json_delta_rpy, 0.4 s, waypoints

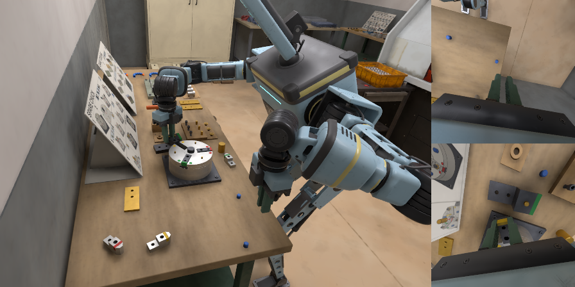R 529 -83 82, -2 6 -100, -83 -55 -1, 20. L 379 427 182, -1 0 -100, 1 100 0, 12. Base. Camera 672 863 661, -29 -80 -53, -95 29 8

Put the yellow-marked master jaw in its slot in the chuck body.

{"right": {"position": {"x": 1.2, "y": 3.8, "z": 0.0}, "rotation": {"roll": -0.5, "pitch": -0.4, "yaw": -0.9}, "grip": 0.14}, "left": {"position": {"x": -0.6, "y": 0.3, "z": 0.5}, "rotation": {"roll": 0.1, "pitch": 0.1, "yaw": -0.2}}, "base": {"forward": 0.6, "left": -0.2, "turn_left": 0.0}}
